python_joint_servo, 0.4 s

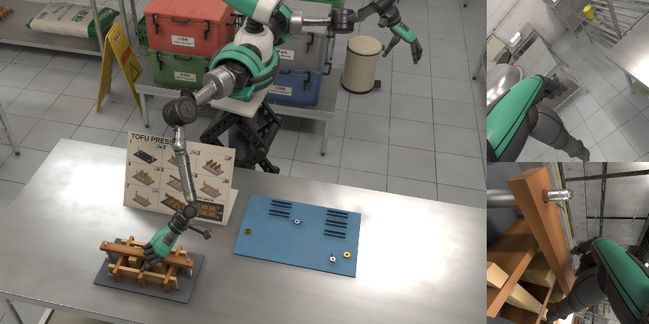R joints 75 111 -125 72 45 -55 66, -49 -832 893, -69 -9 -72, 12 -99 1, 71, tips 15 -11 123, 15 106 124, 7 44 74, -10 40 66, -22 39 59. L joints 91 21 -49 81 49 -105 42, 574 90 1274, 0 0 -100, -100 0 0, 96, tips 15 12 123, 21 -106 124, 4 -106 125, -13 -107 122, -28 -104 102. Torso joints 332. Base. Camera 612 -1699 2330, -25 68 -69, 93 36 1
right.servo_j([1.303, 1.945, -2.174, 1.262, 0.785, -0.954, 1.152])
right.gripper.move(0.071)
right.move_thumb(0.015, -0.011, 0.123)
right.move_index(0.015, 0.106, 0.124)
right.move_middle(0.007, 0.044, 0.074)
right.move_ring(-0.010, 0.040, 0.066)
right.move_little(-0.022, 0.039, 0.059)
left.servo_j([1.584, 0.361, -0.852, 1.422, 0.860, -1.830, 0.730])
left.gripper.move(0.096)
left.move_thumb(0.015, 0.012, 0.123)
left.move_index(0.021, -0.106, 0.124)
left.move_middle(0.004, -0.106, 0.125)
left.move_ring(-0.013, -0.107, 0.122)
left.move_little(-0.028, -0.104, 0.102)
torso.move(0.332)
base.move(0.000, 0.000, 0.000)

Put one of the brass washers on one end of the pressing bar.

right.servo_j([1.273, 2.012, -2.069, 1.328, 0.771, -1.003, 1.097])
right.gripper.move(0.068)
right.move_thumb(0.015, -0.010, 0.124)
right.move_index(0.015, 0.103, 0.125)
right.move_ring(-0.010, 0.040, 0.065)
right.move_little(-0.021, 0.039, 0.059)
left.servo_j([1.583, 0.363, -0.851, 1.424, 0.861, -1.831, 0.730])
